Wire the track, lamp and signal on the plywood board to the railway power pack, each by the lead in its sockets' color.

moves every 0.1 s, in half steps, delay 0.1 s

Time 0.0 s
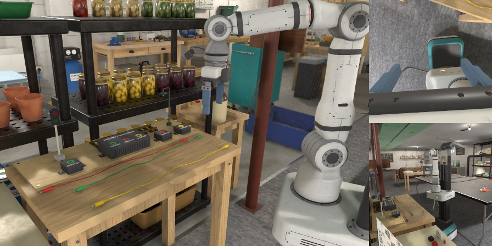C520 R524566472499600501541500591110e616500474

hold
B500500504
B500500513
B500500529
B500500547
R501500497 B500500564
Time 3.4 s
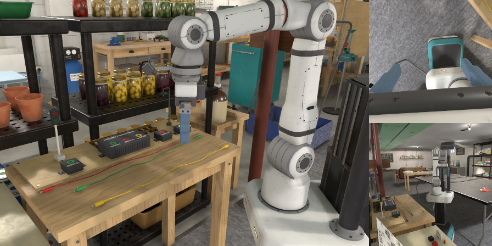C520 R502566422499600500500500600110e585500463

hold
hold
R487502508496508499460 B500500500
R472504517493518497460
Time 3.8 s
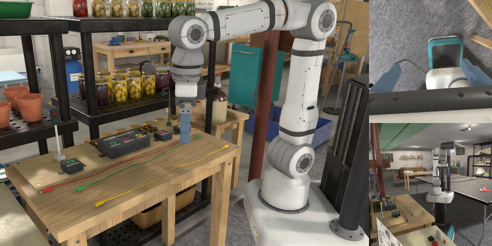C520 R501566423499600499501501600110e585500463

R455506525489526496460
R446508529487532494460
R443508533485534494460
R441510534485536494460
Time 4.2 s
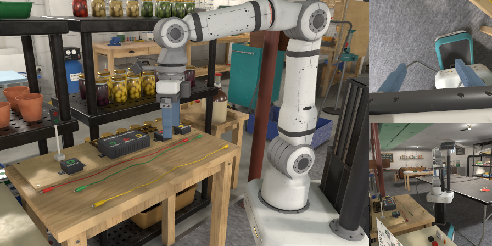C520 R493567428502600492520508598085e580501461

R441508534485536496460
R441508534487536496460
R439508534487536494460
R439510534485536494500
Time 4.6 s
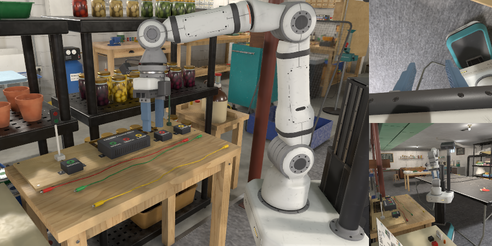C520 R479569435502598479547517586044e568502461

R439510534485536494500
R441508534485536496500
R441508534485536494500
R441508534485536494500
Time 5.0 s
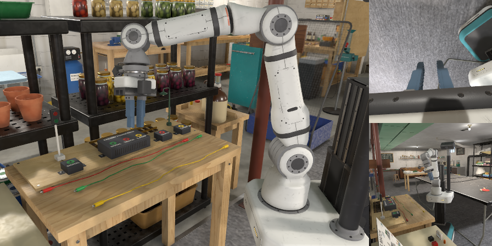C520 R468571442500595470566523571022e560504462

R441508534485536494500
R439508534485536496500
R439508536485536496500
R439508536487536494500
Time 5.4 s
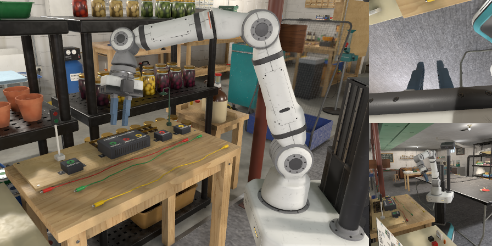C520 R455572449494591460583527549022e551507465

R439510534487536494500
R438510532485536494500
R439510534485536494500
R441510534485536494500
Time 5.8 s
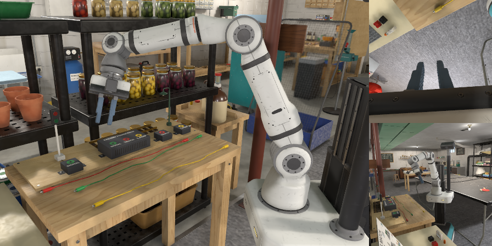C520 R442574456487587453594526523022e541511470

R441512534485536496500
R439512534485536496500
R439514534485536494500
R438516532485536494500
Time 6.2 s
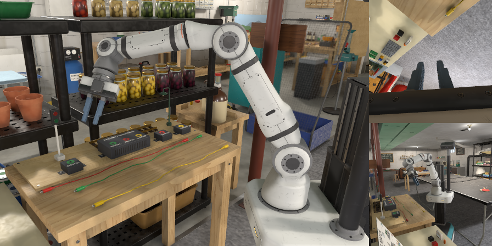C520 R428577464477582448597523492022e531517475

R438518530485538494500
R440518530485536496500
R438520530485536496500
R438522528485536494500
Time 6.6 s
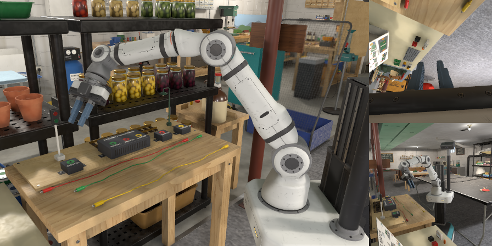C520 R415581470466577446592517465022e524523479

R439526526485536494500
R441528524485536494500
R445530521487536496500
R448530516487532496500
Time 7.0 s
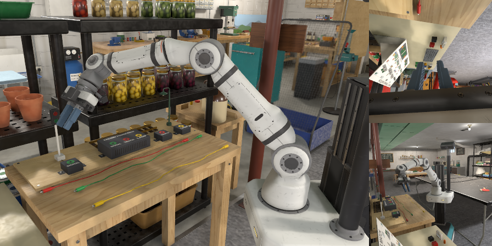C520 R404586474457574448582508444022e518529481

R457530511489528496500
R465528508491524497500
R476520502494518499500
R486516500496512499500
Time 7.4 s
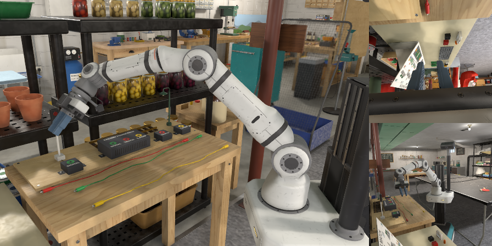C520 R395592477449571452569501428022e513534482

R492508501498506498500
hold
hold
hold
R500504500
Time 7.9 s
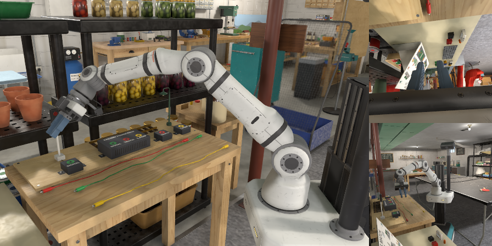C520 R394593477448571452567500426022e512535482

R500514500e502512500
R502528500e502526500
R502540500e502538500
R500548500e500544500
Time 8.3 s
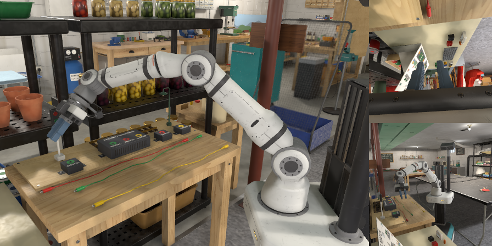C520 R394599477448571452568500426022e512540482

R500550500e498546500
R500550500e500544500
R500540500e500542500
R500538500e500540500
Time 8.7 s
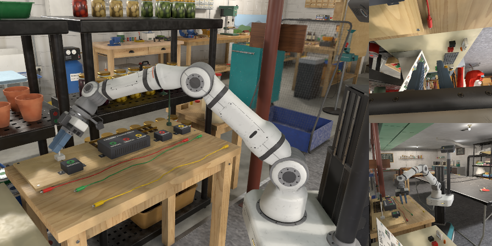C520 R394608477448571452567500426022e512547482

R500536500e502540500
R500540500e502542500
R500542500e502542500
R500542500e500542500
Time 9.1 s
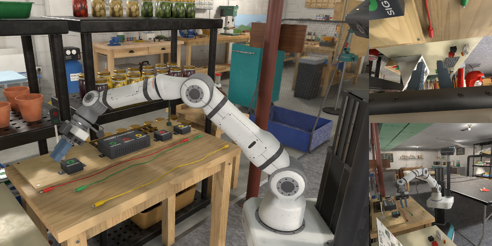C520 R394616477448571452567500426022e512555482

R500540500e502540500
R500540500e502540500
R502532500e502538500
R502520500e504532499
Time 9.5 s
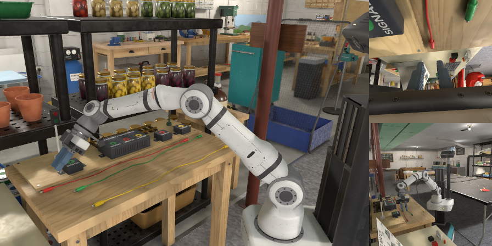C520 R394625477448571452567500426022e512564482

hold
hold
hold
hold
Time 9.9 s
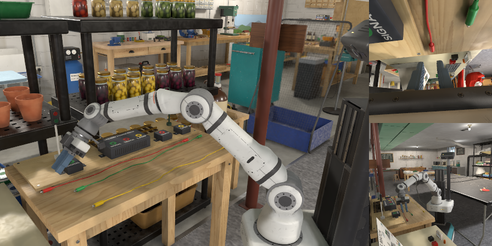C520 R394626477448571452568500426022e512568482

hold
R499508496505500493500
R498518490512500486500
R497528484519498481500
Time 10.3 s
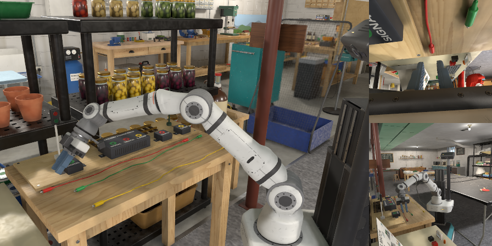C520 R394628476451575455568500426022e511569481

R500532486521496478500
R500532486521496478500
R498532490519498479500
R499530492516498483500
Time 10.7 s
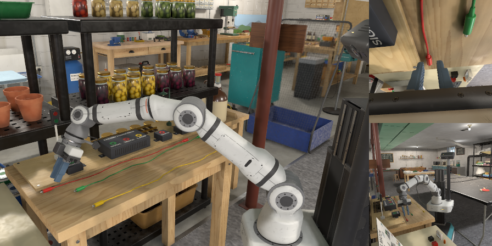C520 R393634473465587466569500428022e505576477

R499530496510498488500
R502528498
R502524498
R504514497497500505500
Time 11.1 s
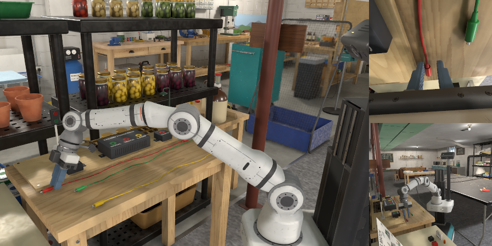C520 R393640473469590470570500428022e502579476

R505504495491500509500
R507498493484500517500
R507498491481500519500
R507498491481500519500
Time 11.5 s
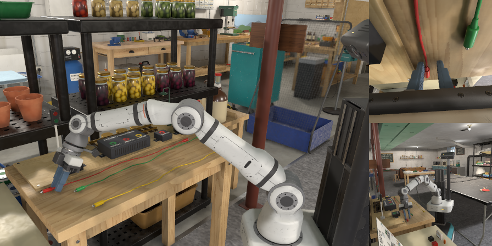C520 R394641471462585463570500428023e505575477

R507498491482500517500
R507498493484500515500
R505498493488500512500
R503498495491502509500
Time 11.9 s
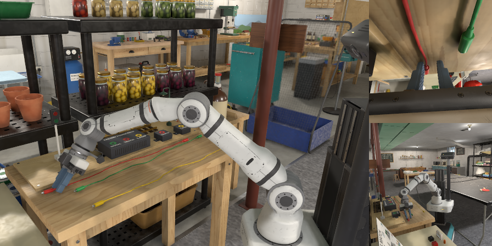C520 R396640469452574453570500428022e510570479

R502498498493502507500
hold
R500500500498500502500
hold
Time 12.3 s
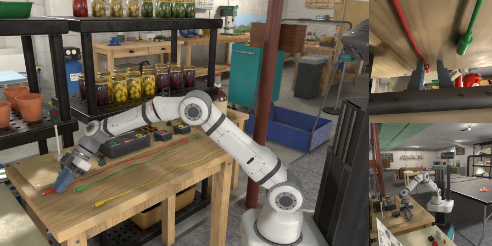C520 R396640469449571451569500428022e511569479

hold
hold
hold
hold
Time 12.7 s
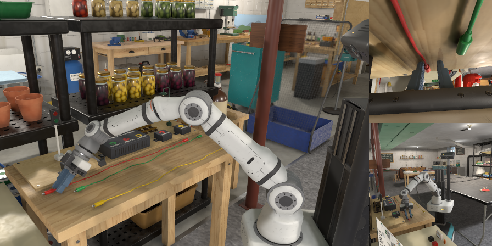C520 R396640469449570451569500428022e511569479

hold
R495500505
R489500506500502500500
R484500501
R484500490
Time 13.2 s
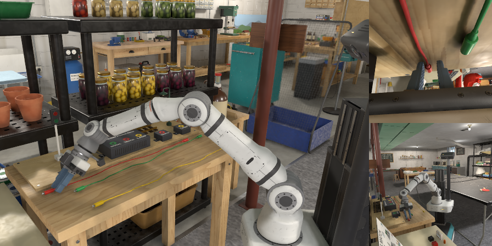C520 R394640469449571451569500427022e510570480

R484500486
R486500488
R488500490
R493500493
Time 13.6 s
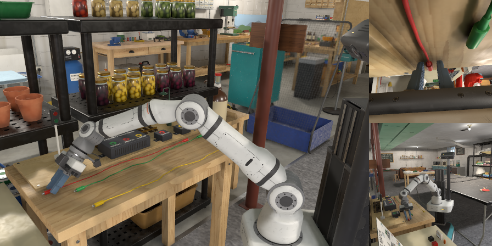C520 R391640467449571451569500427022e508572479

R495500495
hold
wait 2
R500500500500500500478
hold
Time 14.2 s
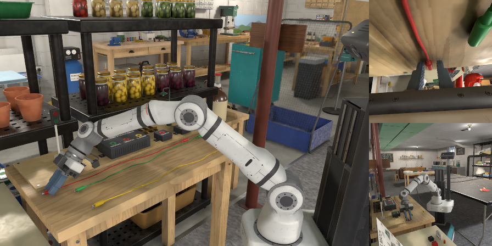C520 R390640467448571451569500427022e507573478

hold
hold
hold
hold
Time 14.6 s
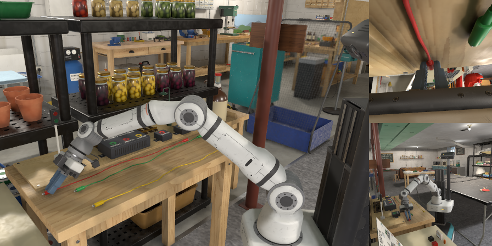C520 R390640467448571451569500427012e507573478

R500488500504498499500
R500468500508496499500
R501448506514490500500
R504438514522484501500
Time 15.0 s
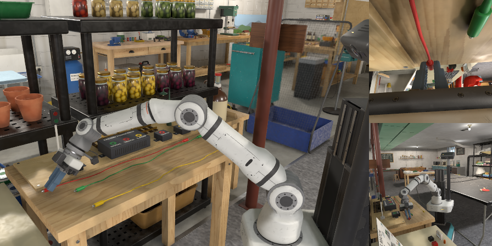C520 R390635467450573454571504430012e508572478

R506438525528480500500
R510442537530478499500
R514452550532476499500
R518462560532476499500
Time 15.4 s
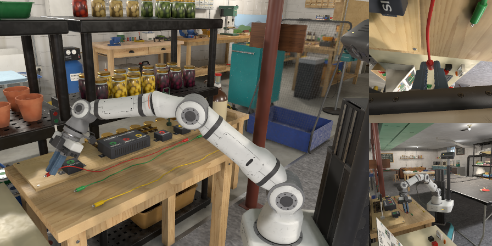C520 R392624473456581462580516441012e508571478

R520472562532478499500
R520476564532478499500
R524478563532476499500
R528480562532476499500
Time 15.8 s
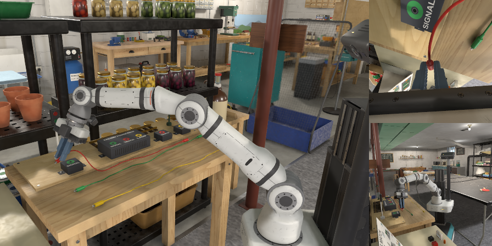C520 R397618487463590477589528463012e509572481

R532480560530478499500
R536482559530478499500
R538484559532478499500
R541486554532478499500
